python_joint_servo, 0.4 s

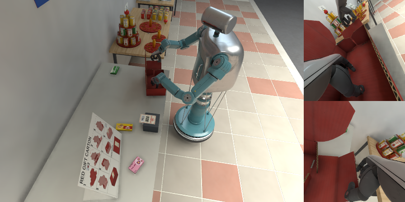R joints 32 34 -32 116 19 -104 71, 471 -243 864, -11 15 -98, 82 -54 -17, 23, tips 17 22 106, 16 77 107, 6 44 70. L joints 44 22 -52 90 50 -61 -16, 488 36 797, 1 0 -100, -47 89 -1, 31, tips 15 -16 124, 15 -81 125, 6 -44 73. Torso joints 300. Base. Camera 556 1197 1912, -3 -66 -75, -100 0 4
right.servo_j([0.567, 0.591, -0.554, 2.030, 0.334, -1.813, 1.234])
right.gripper.move(0.023)
right.move_thumb(0.017, 0.022, 0.106)
right.move_index(0.016, 0.077, 0.107)
right.move_middle(0.006, 0.044, 0.070)
left.servo_j([0.762, 0.378, -0.910, 1.577, 0.880, -1.071, -0.284])
left.gripper.move(0.031)
left.move_thumb(0.015, -0.016, 0.124)
left.move_index(0.015, -0.081, 0.125)
left.move_middle(0.006, -0.044, 0.073)
torso.move(0.300)
base.move(0.000, 0.000, 0.000)

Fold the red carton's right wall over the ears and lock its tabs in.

right.servo_j([0.565, 0.593, -0.508, 2.114, 0.430, -1.774, 1.174])
right.gripper.move(0.027)
right.move_thumb(0.016, 0.017, 0.106)
right.move_index(0.016, 0.076, 0.107)
right.move_middle(0.006, 0.043, 0.074)
left.servo_j([0.738, 0.383, -0.917, 1.552, 0.880, -1.039, -0.309])
left.gripper.move(0.042)
left.move_thumb(0.016, -0.008, 0.125)
left.move_index(0.015, -0.085, 0.126)
left.move_middle(0.006, -0.044, 0.072)
torso.move(0.299)
